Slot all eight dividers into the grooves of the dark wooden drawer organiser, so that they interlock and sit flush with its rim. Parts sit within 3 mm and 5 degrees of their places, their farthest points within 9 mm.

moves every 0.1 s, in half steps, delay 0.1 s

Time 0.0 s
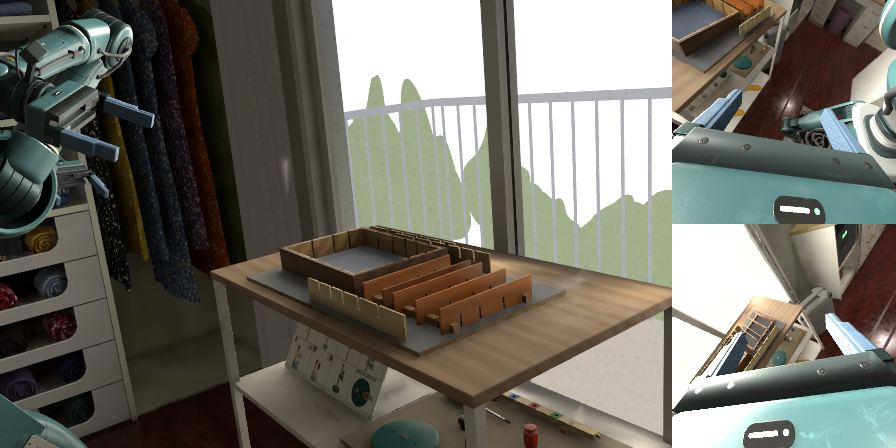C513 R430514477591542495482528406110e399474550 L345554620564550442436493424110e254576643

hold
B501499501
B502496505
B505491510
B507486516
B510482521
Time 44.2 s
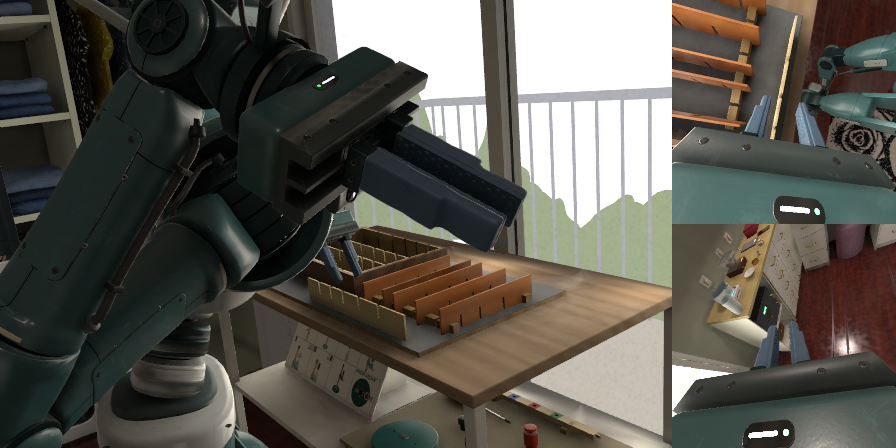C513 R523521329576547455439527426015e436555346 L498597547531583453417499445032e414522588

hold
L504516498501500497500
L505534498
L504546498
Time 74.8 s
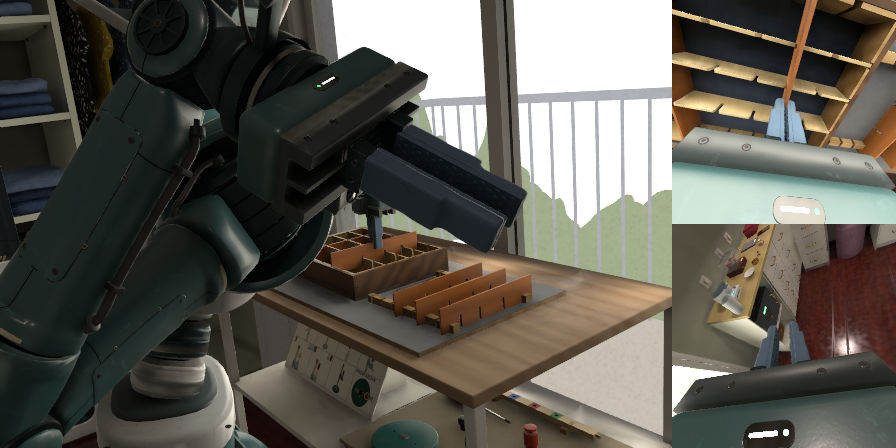C513 R523521329576548455439527426015e436555346 L515601609500600498553499415003e442539594

L497538499
L497534499
L497530499
L497524499
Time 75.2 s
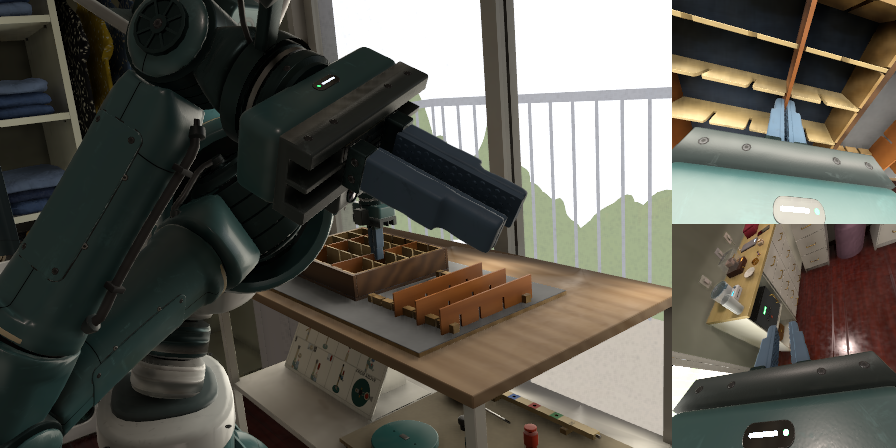C513 R523521329576548455439527426015e436555346 L515607609500600498553499415003e442541594

hold
L497522499
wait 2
L497512499
L497506499499500503514
L497504499
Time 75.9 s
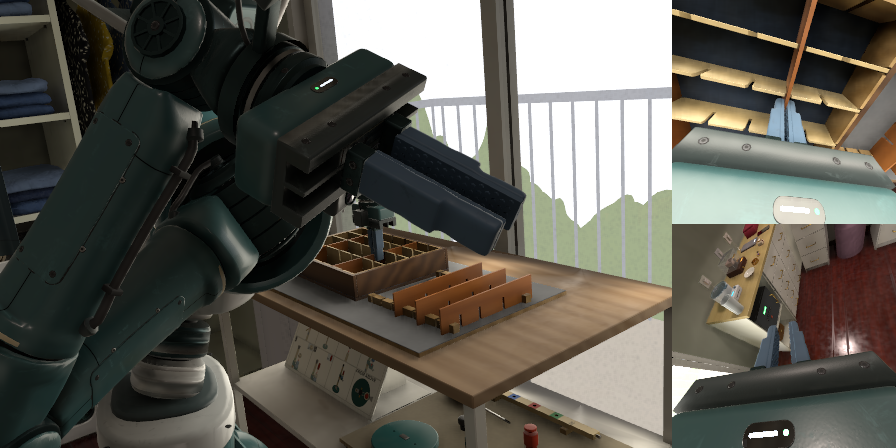C513 R522521328576547455439528426015e436556346 L515607609501600499553499415003e442541594

hold
hold
L502496499498502501506
L501482502
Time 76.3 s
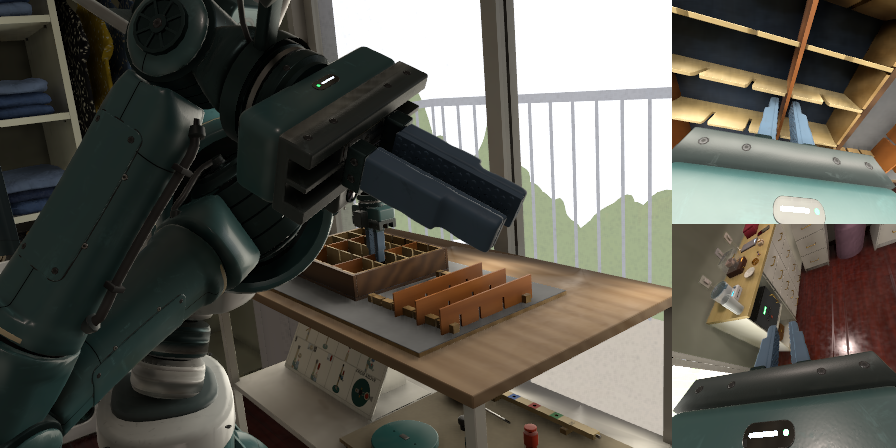C513 R522521329576547455439527426015e436555345 L514608609500600499553499415017e442541594

L502462499500500500500
L507444490503498497500
L515440475504498494500
L534454449509498487500
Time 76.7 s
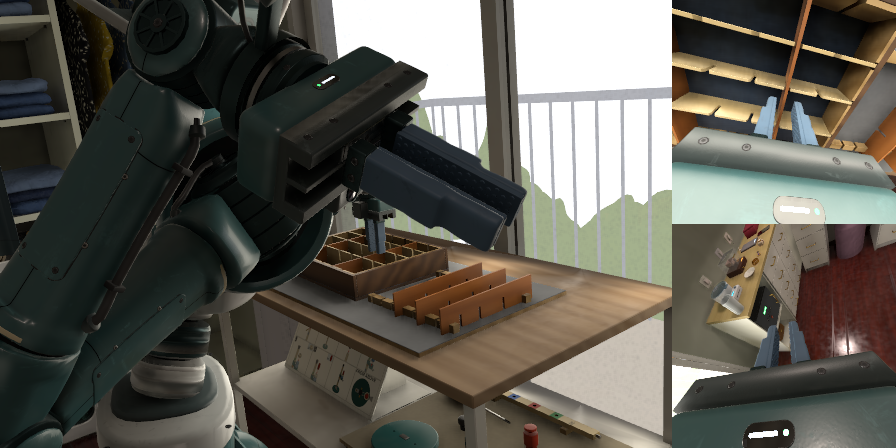C513 R522521329576547455439527426015e436555345 L515601609501600499553499415023e442539594

L550474422512498479500
L558492405514498474500
L560502405514498474500
L560506405514498474500
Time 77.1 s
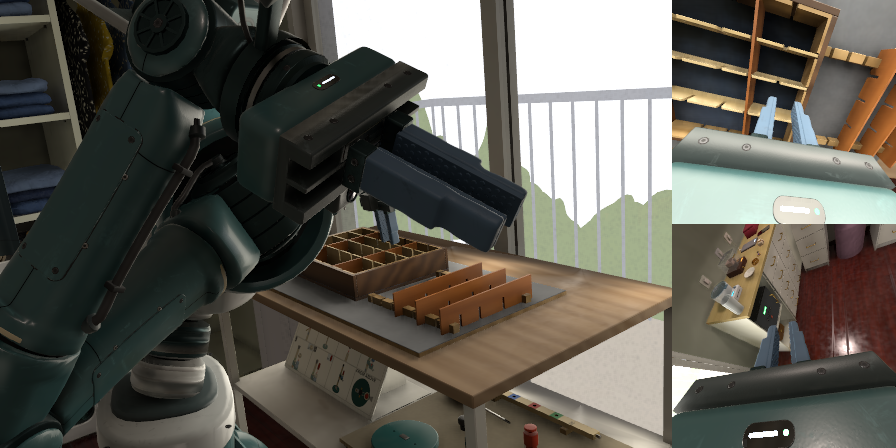C513 R522521329576547455439527426015e436555345 L524594595513599507554499416023e441539594

L560506405515496475500
L557506408515496475500e552522494
L553506414515498475500
L544508427512498479500
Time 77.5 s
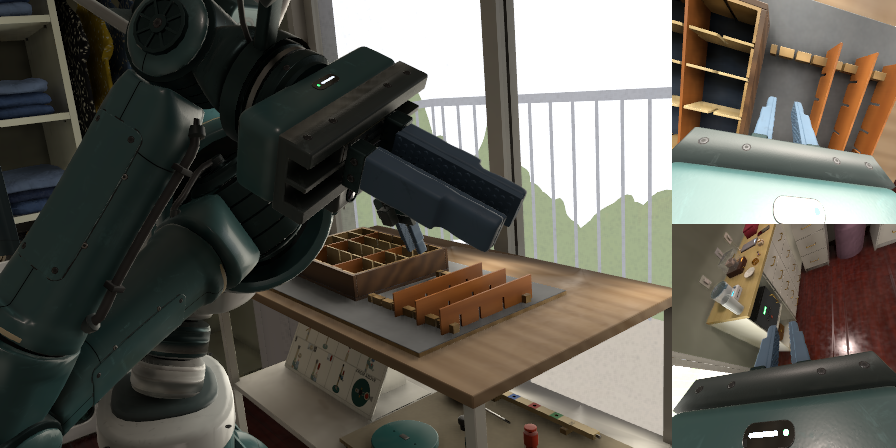C513 R522521329576547455439527426015e436555346 L536595575530593519556499417023e450544593

L533512441509498485500
L522516461507498490500
L514518478504500494500
hold
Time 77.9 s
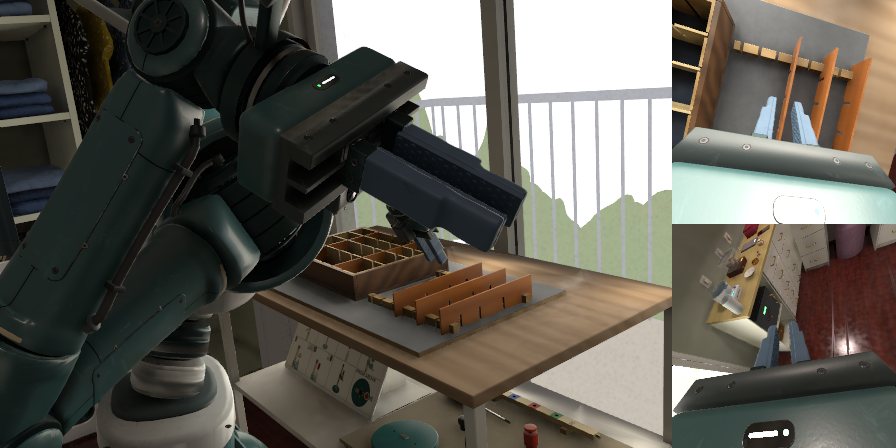C513 R523521329576548455439527426015e436555346 L543598563540588527557499418023e460549591

L501504497
hold
hold
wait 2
L500516500
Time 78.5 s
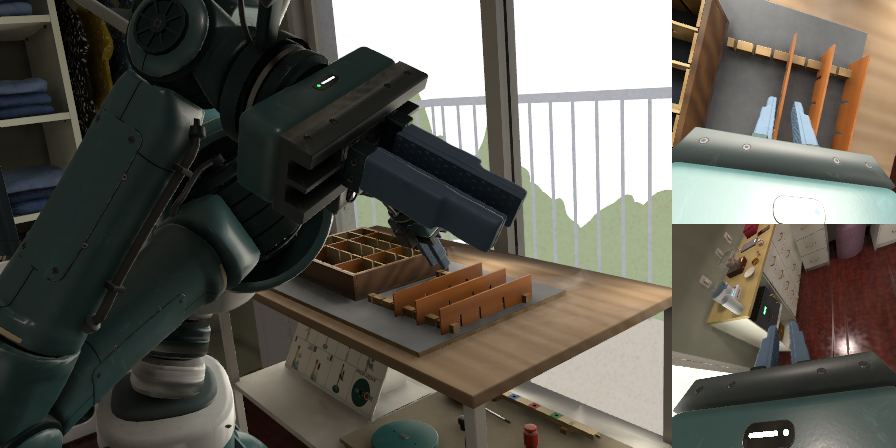C513 R522521329576547455439527426015e436555346 L544599562541587527557499418023e460550590

L500530500
L500540500
L500538500
L498532501
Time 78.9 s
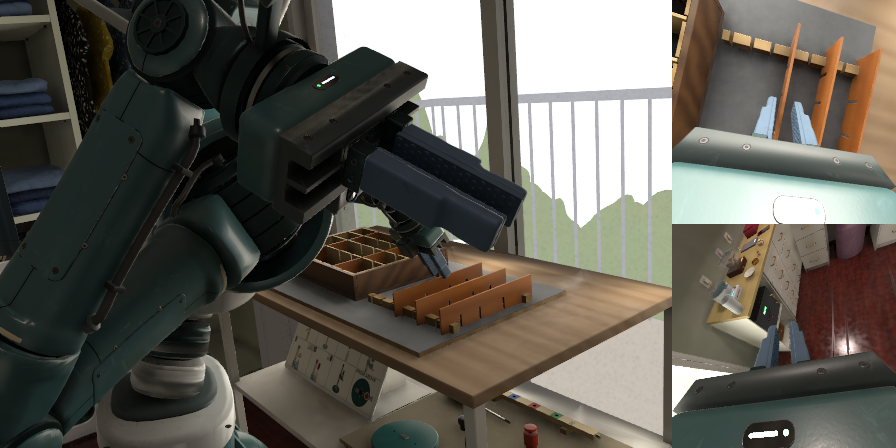C513 R522521329576547455439527426015e436555346 L544605562541587527557499418023e460552590

L497524499
L500514500
hold
hold
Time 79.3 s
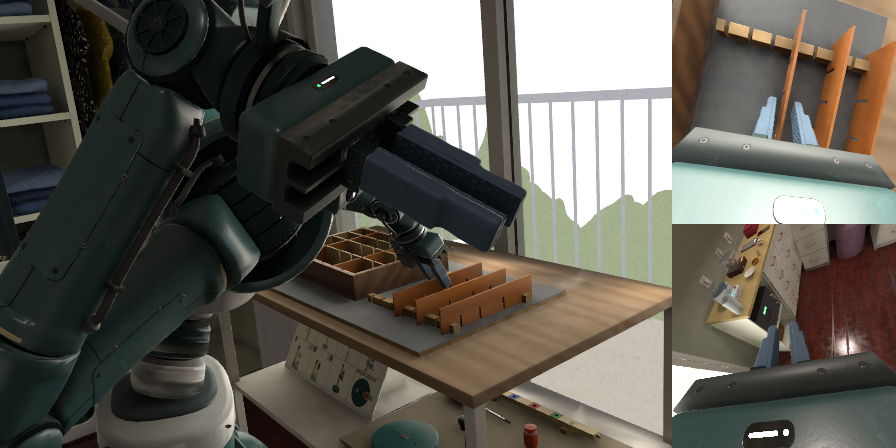C513 R522521329576547455439527426015e436555346 L544610562541587527557499418023e460554589

L500498500500500500478
hold
hold
hold
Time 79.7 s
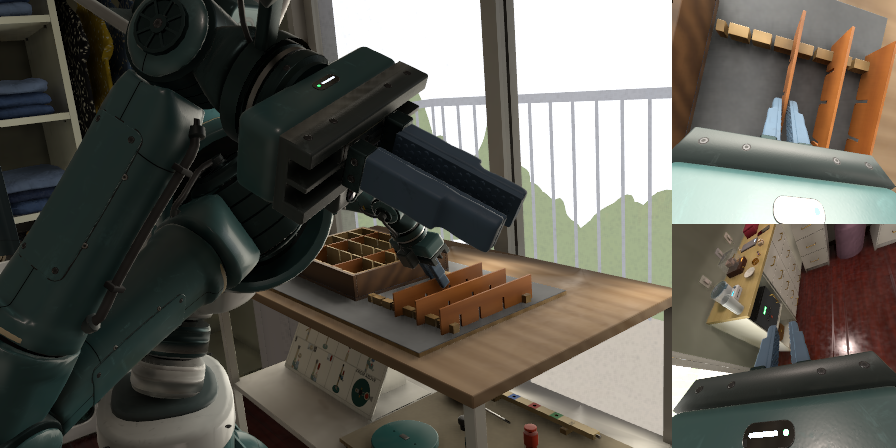C513 R522521329576547455439527426015e436555346 L544609562541587527557499418005e460554589

hold
hold
L500484500
L500466500
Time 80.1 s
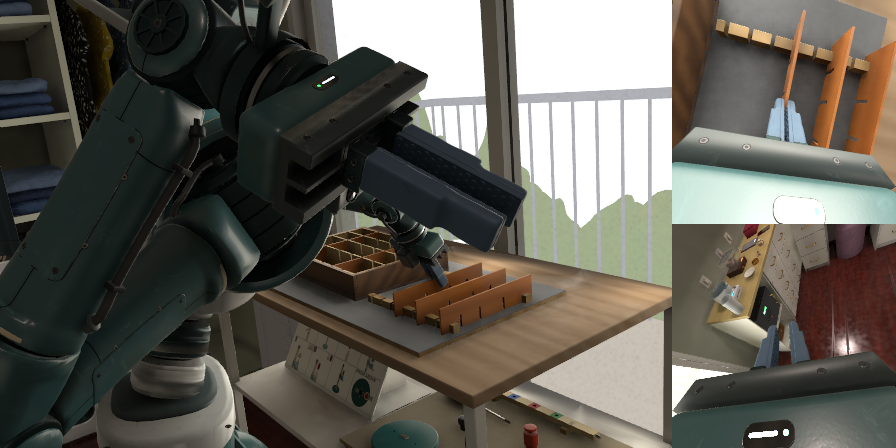C513 R523521329576547455439527426015e436555346 L544609562541587527557499418003e460554589

L500444500
L499430503
L492418517
L483420534
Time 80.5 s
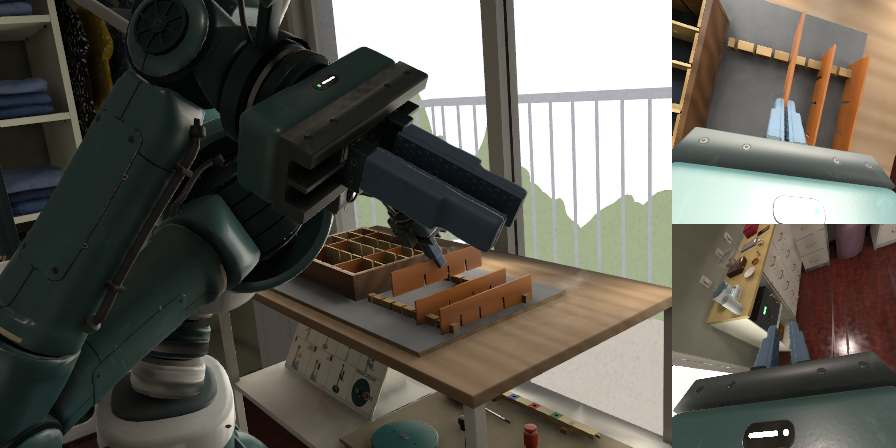C513 R523521329576547455439527426015e436555346 L544597562541587527557499418003e460550590

L466438561
L451464582501502502500
L444486594
L443496596498502501500
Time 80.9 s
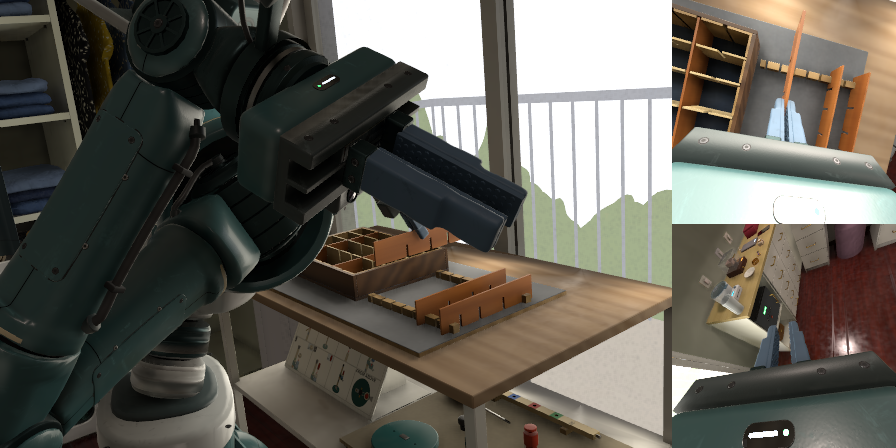C513 R523521329576547455439527426015e436555346 L536586576541587527556499417003e449542593

L444502598498502501500
L444502598
L442504599501502502500
L442504595
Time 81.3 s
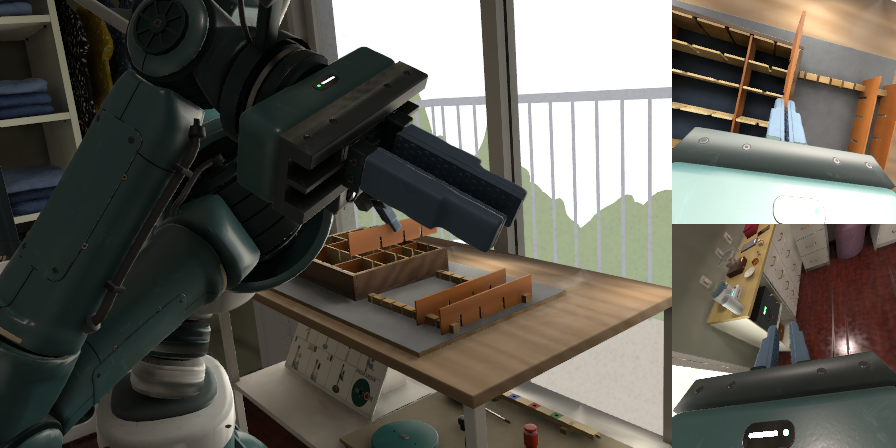C513 R522521329576547455439527426015e436555346 L524586596541587526555499417003e429533593

L442504595
L441504597499502503500
L444508594e464486488
L449510585
